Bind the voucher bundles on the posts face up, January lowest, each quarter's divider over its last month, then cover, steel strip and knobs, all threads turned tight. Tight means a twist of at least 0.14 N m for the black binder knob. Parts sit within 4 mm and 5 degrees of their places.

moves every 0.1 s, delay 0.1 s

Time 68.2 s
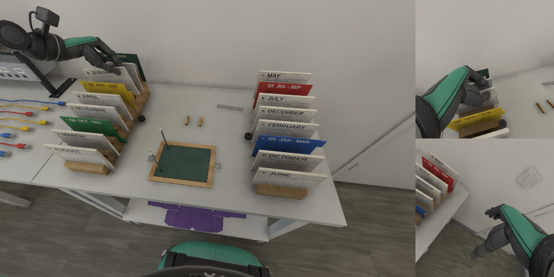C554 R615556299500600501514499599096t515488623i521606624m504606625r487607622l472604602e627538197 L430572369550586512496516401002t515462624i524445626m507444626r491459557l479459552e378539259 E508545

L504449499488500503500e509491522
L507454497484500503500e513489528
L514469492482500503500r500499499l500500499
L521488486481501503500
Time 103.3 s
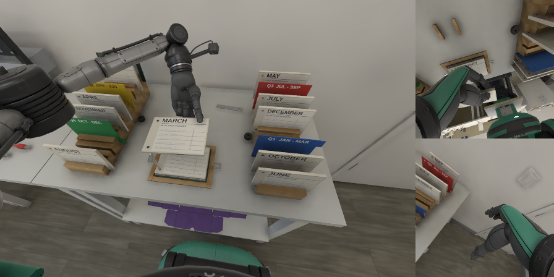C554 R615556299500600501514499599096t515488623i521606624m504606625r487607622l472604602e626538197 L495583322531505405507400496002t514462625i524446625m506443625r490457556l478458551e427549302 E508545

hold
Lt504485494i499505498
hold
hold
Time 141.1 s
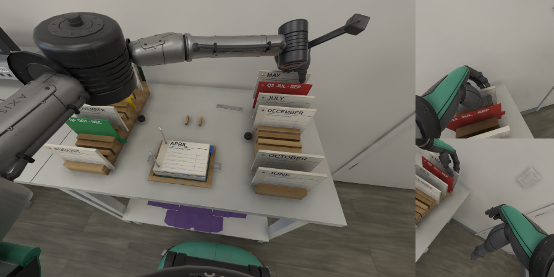C554 R615556299500600501514499599096t515488623i521606624m504606625r487607622l472604602e626538196 L569577361550586512495516401018t515470625i524437625m506437626r490460566l479461560e462534305 E508545

L499499499t500496500i500503500m500504500
Lt500494500i500505500m500506500
Lt500494500i500505500m500506500
L500500500t500494500i500505500m500506500
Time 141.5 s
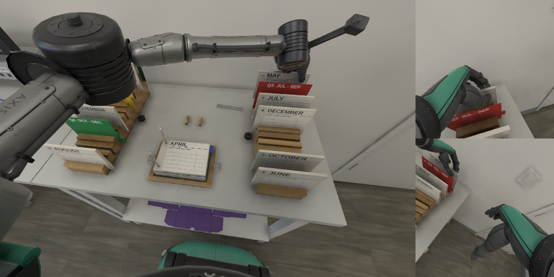C554 R615556299500600501514499599096t515488623i521606624m504606625r487607622l472604602e627538197 L568577361550586512495516401010t515465625i524441626m506441626r490460566l478461560e462535305 E508545

Lt500494500i500505500m500506499
Lt500499500i500506500m500501499
Lt500495498i499502499m500504498
Lt501489496i498504498m500506497r500500498l500500498
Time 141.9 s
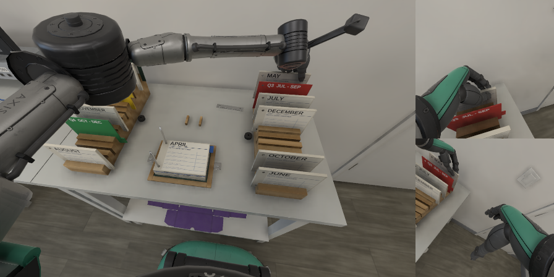C554 R615556299500600501514499599096t515488623i521606624m504606625r487607622l472604602e627538197 L568577361550586512495516401005t515463625i525444627m506443626r490460566l479461560e462535305 E508545

Lt501484494i498506497m499509496r500500497l501500497
Li498507497r500500497
Lr500500497l501499498
Lr500500497l501500498
Lr500500497l500500498
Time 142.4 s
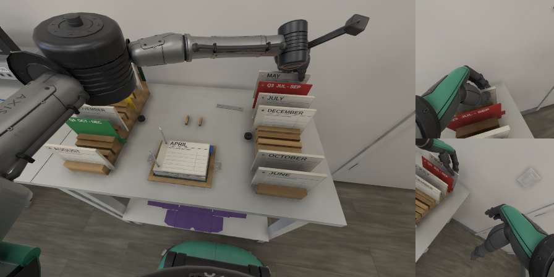C554 R615556299500600501514499599096t515488623i521606624m504606625r487607622l472604602e627538197 L569577361550586512495516401002t515461624i523444625m506444626r490460563l479460556e462535305 E508545

hold
Lr500499497l500500498
L500500500
L500498500r500499497l500499498
L500486500
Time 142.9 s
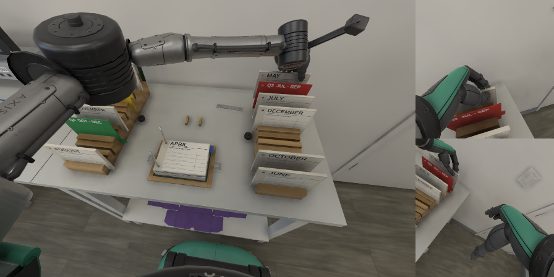C554 R615556299500600501514499599096t515488623i521606624m504606625r487607622l472604602e627538197 L569577361550586512495516401002t515461624i523444625m506444626r490459558l479460553e462535305 E508545

L499471500499500500500e499484500
L499458500497500500500r500499499l500499499e501478499
L499452500493499501500e505478497
L497450499489499502500e506478495
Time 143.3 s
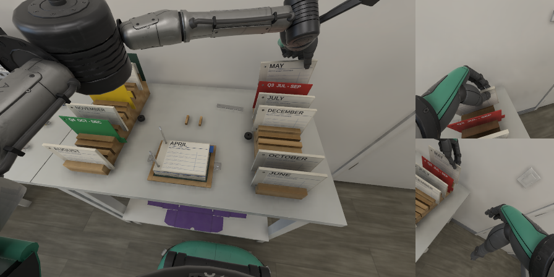C554 R615556299500600501514499599096t515488623i521606624m504606625r487607622l472604602e627538197 L568565361550586509496513401002t515461624i523444625m506444626r490459557l478459551e462529305 E508545

L492455497485500502500r499498499e507480496
L483471494482500503500e500487498
L476489490481501503500e490496501
L470505487480500503500e481503503
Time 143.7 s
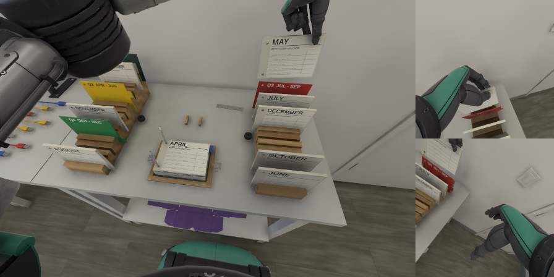C554 R615556299500600501514499599096t515488623i521606624m504606625r487607622l472604602e626538197 L563550358547587489496490401002t515461624i523444625m506444626r490457556l478458551e463522303 E508545

L466513485480500503500
L465517484480500503500
L465518485480500503500
L466519485480500503500
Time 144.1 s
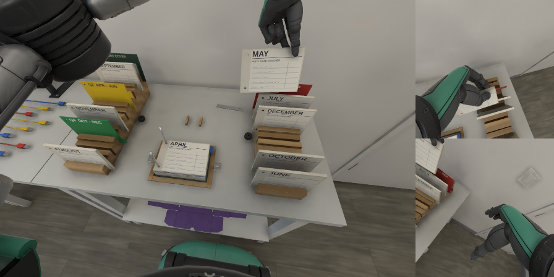C554 R615556299500600501514499599096t515488623i521606624m504606625r487607622l472604602e627538197 L550555351545582465496463407002t515461624i523444625m506444626r490457556l478458551e455524305 E508545

L466518485480500504500
L465518484480500504500
L465519484480500504500
L466520484480500503500
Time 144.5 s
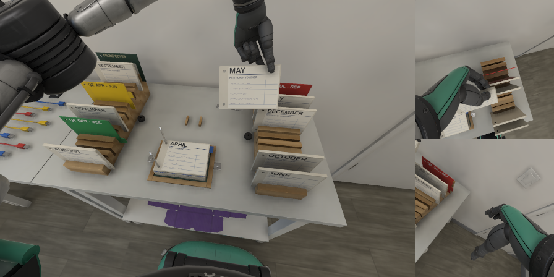C554 R615556299500600501514499599096t515488623i521606624m504606625r487607622l472604602e626538197 L536561344541571443498439421002t515461624i523444625m506444626r490457556l478458551e446530306 E508545

L466519484479500503500e481513499
L467519484479500504500
L467520485480500504500
L468520485480500503500
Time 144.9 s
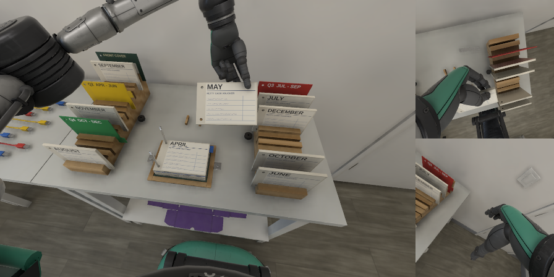C554 R615556299500600501514499599096t515488623i521606624m504606625r487607622l472604602e627538196 L522568336539553425501418442002t514461624i523445625m506444626r490457556l478458551e438536306 E508545

L467520485480500503500
L468519484480501504500
L469519484480501504500
L469519484480500503500
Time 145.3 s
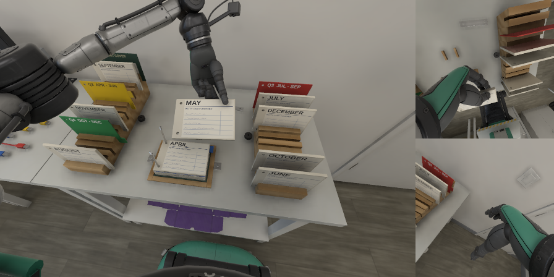C554 R615556299500600501514499599096t515488623i521606624m504606625r487607622l472604602e627538197 L509575329537532413504406467002t514461624i523445625m506444626r490457556l478458551e432543304 E508545

L469518485481500503500
L472516486483501503500
L478513488485501503500e492508495
L487508493491500502500
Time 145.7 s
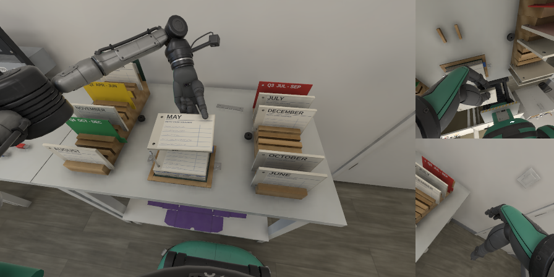C554 R615556299500600501514499599096t515488623i521606624m504606625r487607622l472604602e627538197 L497582323536509407507401493002t514461624i523445625m506444626r490457556l478458551e426550302 E508545

hold
hold
hold
Lt503485495i500505498m500510495
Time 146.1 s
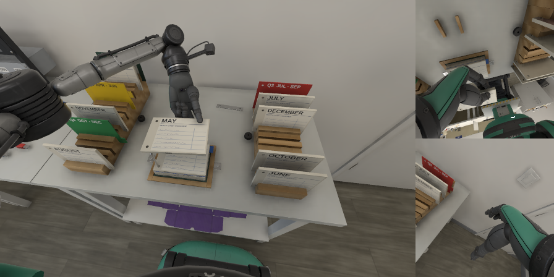C554 R615556299500600501514499599096t515488623i521606624m504606625r487607622l472604602e626538197 L495583322536505407508400498002t514461624i523445625m506444626r490457556l478458551e425551301 E508545

hold
hold
L500502500500501499500
L500505500500503498500
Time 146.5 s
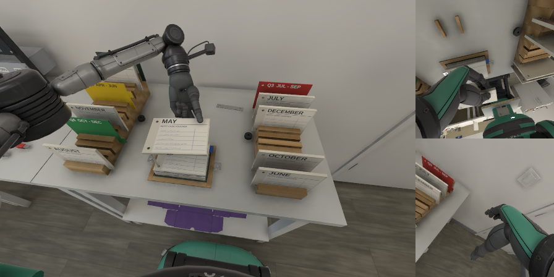C554 R615556299500600501514499599096t515488623i521606624m504606625r487607622l472604602e627538197 L495583322536505407508400498002t515462625i524446625m507444626r490457556l478458551e425551301 E508545

L499506500500503497500
L499506501500502498500
L499507501501501499500
L500508500
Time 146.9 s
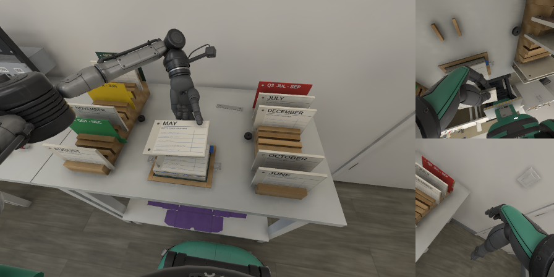C554 R615556299500600501514499599096t515488623i521606624m504606625r487607622l472604602e627538197 L495585322532504406505400497002t515462625i524446625m507444626r490457556l478458551e426552301 E508545

L500508499
L500507499500499500500
L499508500
L499508500500498500500
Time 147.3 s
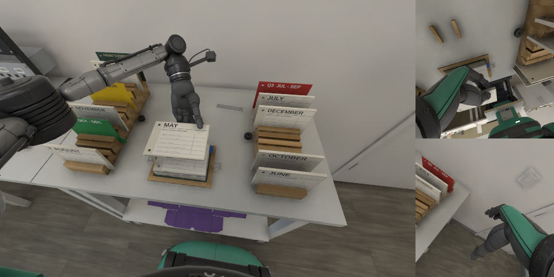C554 R615556299500600501514499599096t515488623i521606624m504606625r487607622l472604602e626538197 L495589322533505406504400497002t515462625i524445625m507444626r490457556l478458551e426553301 E508545

L500508500
L500507500
L501505500500501500500
L501502500500503500500
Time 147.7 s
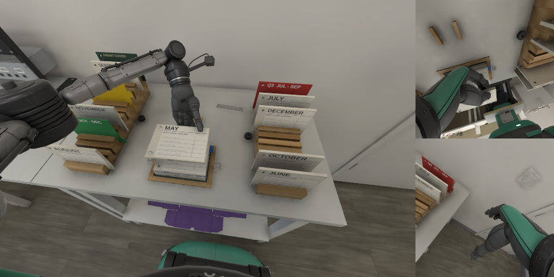C554 R615556299500600501514499599096t515488623i521606624m504606625r487607622l472604602e627538197 L494592322534505406504400497002t515462625i524445625m507444626r490457556l478458551e426555301 E508545

L501501499
L500501500
L500500500500501500500t503484495i499504499
hold
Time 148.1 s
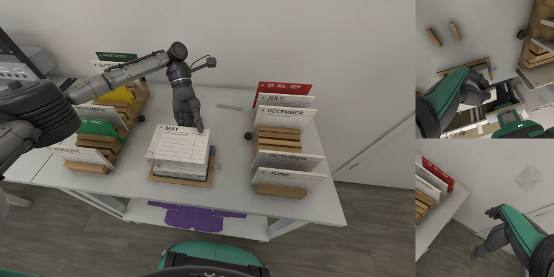C554 R615556299500600501514499599096t515488623i521606624m504606625r487607622l472604602e627538197 L495593322532505405504400497002t515462625i524445625m507444626r490457556l478458551e428555301 E508545

hold
hold
L499504500
L499508500
L499513499
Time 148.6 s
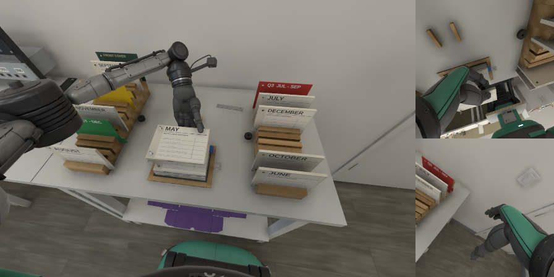C554 R615556299500600501514499599096t515488623i521606624m504606625r487607622l472604602e627538197 L494593322531505405504400496002t516462625i524445625m507444626r490457556l478458551e428555301 E508545

L500516499500500499500
L500514499499500494500
L500509500498500490500
L499505500498500489500
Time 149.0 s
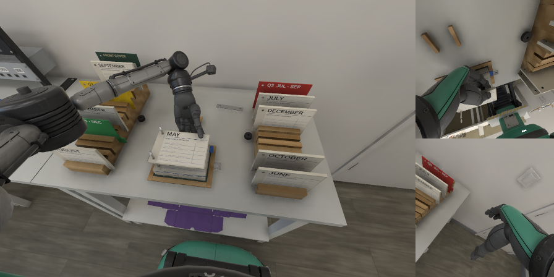C554 R615556299500600501514499599096t515488623i521606624m504606625r487607622l472604602e627538197 L494599322531503405501400497002t516461625i524445625m507444626r490457556l478458551e429558300 E508545

L499502500499499490500
L500500500499499494500
hold
hold
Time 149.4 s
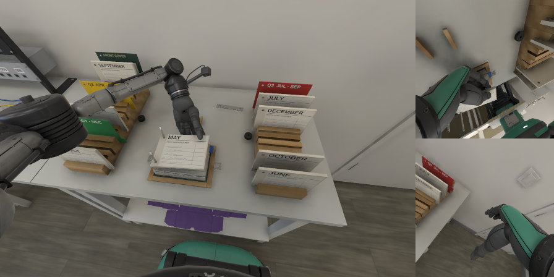C554 R615556299500600501514499599096t515488623i521606624m504606625r487607622l472604602e627538197 L494601322532497405487401499002t516461625i524444625m507444626r490457556l478458551e428561299 E508545

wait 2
L500499499500500499500
hold
L499500499500501498500
hold
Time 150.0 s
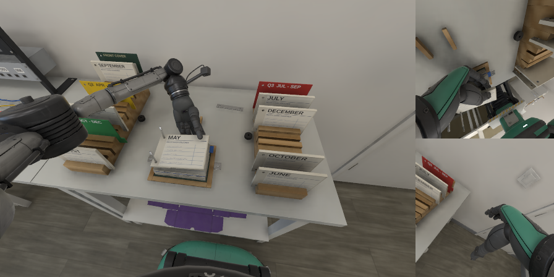C554 R615556299500600501514499599096t515488623i521606624m504606625r487607622l472604602e627538197 L494600322532496405486401499002t516462625i524444625m507444626r490457556l478458551e428561299 E508545

L500500500499500499500
L500500500499500499500
L499500500500500499500
hold
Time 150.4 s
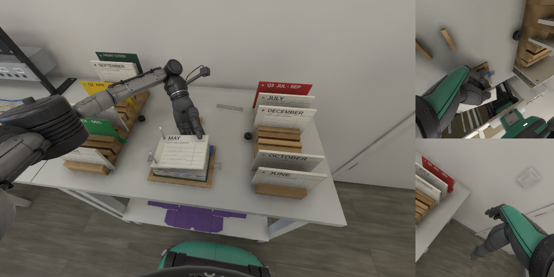C554 R615556299500600501514499599096t515488623i521606624m504606625r487607622l472604602e627538197 L494601322531495405484401500002t516461625i524444625m507444626r490457556l478458551e428562299 E508545

hold
hold
Lt501492497i499502499m499505498
L500499500t500499500i500500501m500501500
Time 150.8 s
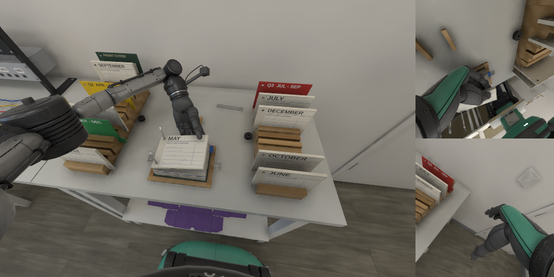C554 R615556299500600501514499599096t515488623i521606624m504606625r487607622l472604602e627538197 L494601322531495405484401499003t516462625i524444625m507444626r490457556l478458551e428562299 E508545

Lt500501500i500499500m500499500
Lt500501500i500498500m500498500
Lt501502499i500497499m500498499
Lt501502500i500497500m500498500
